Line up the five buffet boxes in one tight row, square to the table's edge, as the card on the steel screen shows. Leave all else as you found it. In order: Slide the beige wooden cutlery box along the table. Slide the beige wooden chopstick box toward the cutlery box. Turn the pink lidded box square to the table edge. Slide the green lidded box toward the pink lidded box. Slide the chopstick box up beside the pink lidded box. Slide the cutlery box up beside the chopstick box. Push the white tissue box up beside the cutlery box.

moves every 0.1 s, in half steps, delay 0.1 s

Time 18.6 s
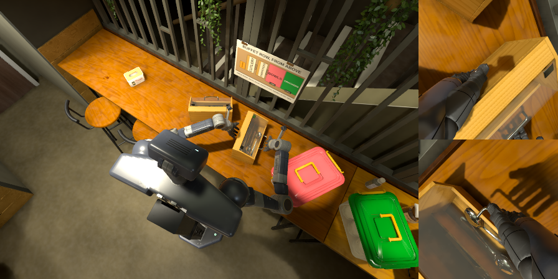C565 R564815392424543549555583511028t556604574i526641600m505653602r483645598l461620588e577779286 L544808402591535480524413458028t555396574i526359600m504347602r482355598l461380588e432790384

R475498508 L520498490
R477498508 L514496493e514488509
R476498506i501500499 L510498493i501498497
R476498506 L510498493
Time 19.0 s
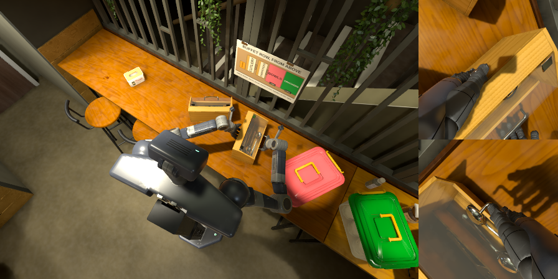C565 R561815394426545549556582509030t556604574i526645595m505653602r483645598l460621587e577780288 L548808400591537480526413457030t555396574i526357598m504346601r482355597l460378587e435788385

Ri501496503 Li501499498m501501501l500498498
R482496505i501496504l500502497 Li501499498l499498498
Ri501496504 Li501499498l499499498
Ri501496502 Li501500498m501502503r500502502l499499498
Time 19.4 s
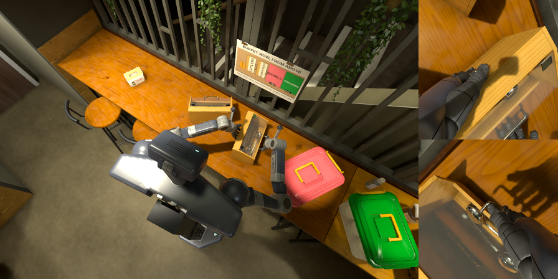C565 R561815394426546549557582509031t556604574i527646594m505653602r483646597l460622586e577780288 L549809400591538481527414457031t555396574i526356597m504345600r482354596l460377585e436787385

R481496503i501495504r499499500l500502497 Li501500498r500502503l500500498
R475496500502496504500i501496502 L494496489499500494500i501500498
R468496494502494504500i501498501l500501497 L484496482499498494500i501500497r500503503l500499497
R453494484502490504500i501496503m499500501r499498502l500501497 L468496469499494494500i501499496r500502502l499499497
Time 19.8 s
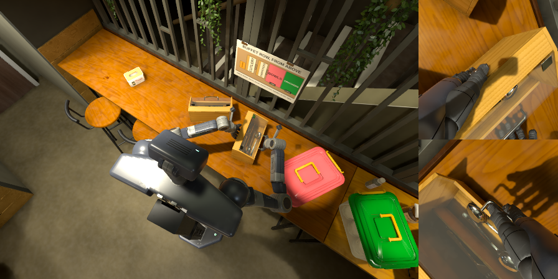C565 R559815394425546548557582509031t556604574i527646592m505654601r482646596l460623585e577780288 L548808400591537482527414457031t555396574i527356597m505345601r483354596l461377585e436788385

R442494471502488504500i501496505m499500501r499500501l500502496e494508485 L455496458497490495500r499502503l499499496
R430494462502486504500i501495506m499499502l500502495e491510478 L441496447497488495500i500500499m498502503r498504505l499500497
R420494456502484504500i501495507r500498502l500503494e486514478 L430498440498486496500i499501503
R416496456502482504500e484516479 L428498436498484496500i499502504r498504504l500501502
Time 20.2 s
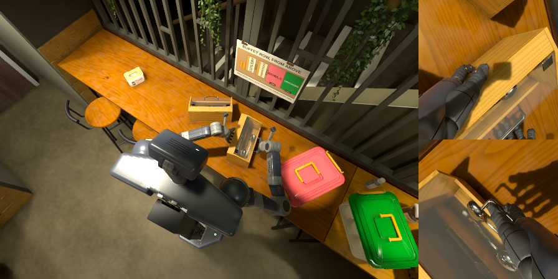C565 R547815386421546541555582515032t556604574i527646592m504656600r482646596l460624584e575782283 L535808391592537490530414459031t555396574i527356594m506344599r483353595l460376581e426797376

R419496457502482504500i501494507l499501498e485516481 L432498439497484495500i499502504m498504504r498504504l500501504
R428496461502484504500r500498503l499500499e487512484 L440498446497488495500i500501502m498505505r498505506e469548410
R436496468502486504500i500494508m500497503r501498503 L451498453495490496500m498504504r498506507
R447496476502488504500i500494508l500501499 L464498465497492495500m498506506r498507507
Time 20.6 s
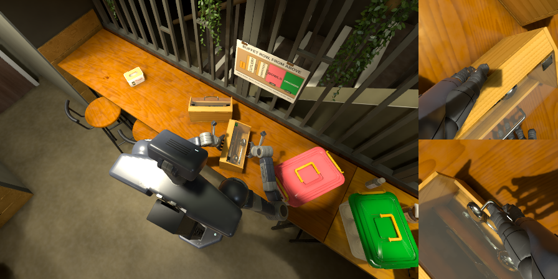C565 R535815378418545534553582520032t555604574i527646593m504655600r482645597l460623585e572785279 L523808382593537499534414462031t555396574i527356596m505345600r483353595l460376583e420804364

R459496481502490504500i500493509m500496504r501498502l500500499 L477498474497494495500l501502502
R470496491i501493508m500497504l500501498 L489498483m498506506r499507507l501502503
Rr500498502l500500499 Li500501502
Ri501493509l500500501 Lm499506506r500507507
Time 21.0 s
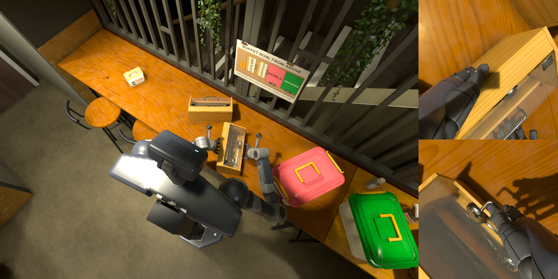C565 R530815375416546530553582522031t555604574i527646593m504654602r482645597l460624584e571786277 L517809378593538503536414464030t555396574i527356596m504346601r482355596l460377585e417808354

R483496498i500493509r500498502 Li500501501r500507508
R485496497i500492510m500497503 Li499504504m499506507
R491496496r500498502l501500500 L497494495i500501501m499506507r500507508
R500494496r500500501l500501498 L489494497m500506507r500506507
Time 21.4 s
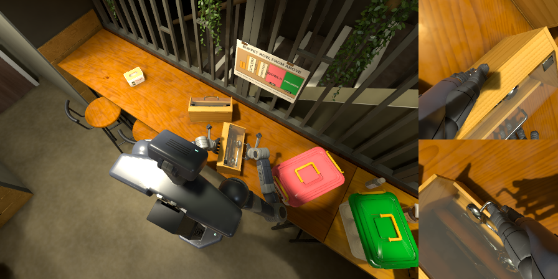C565 R531815375416546531553582522031t555604574i527646594m504653602r482643598l460623585e571786277 L517809378592538503537414464029t555396574i527358599m504347602r481356598l460378586e417808354

R509496495 L483494498i500499498m500504505l500500499
R515490494i500491509m500501499r500501499l499501499 L478490498m500503503r501504504l500499499
R519460493m500502498r500501499l500501499 L475462500i500497496r501504504
R520428492503500501500e528468501 L473432500504500498500m501497496r501497497e501486554
